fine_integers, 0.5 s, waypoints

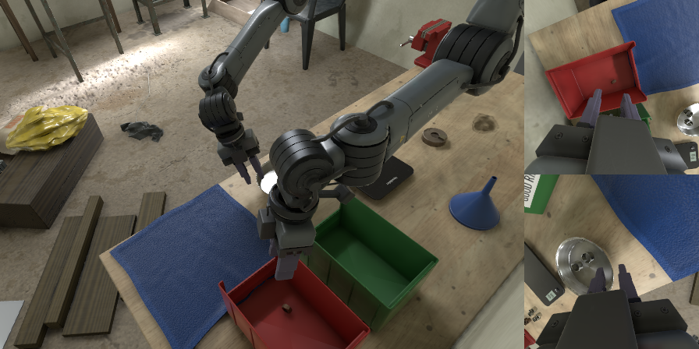R 452 -54 961, -19 31 -93, 82 -48 -32, 26. L 619 243 1106, 18 0 -98, -47 -88 -8, 37. Camera 818 475 1636, -41 -55 -72, -77 63 -5
45249,-5445,96138,-24265,-13403,183,2604,61889,24326,110588,-29932,7525,-2647,3699

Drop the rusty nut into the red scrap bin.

47220,-6632,102879,-24251,-13402,209,2604,61894,24347,110501,-29933,7525,-2638,3699
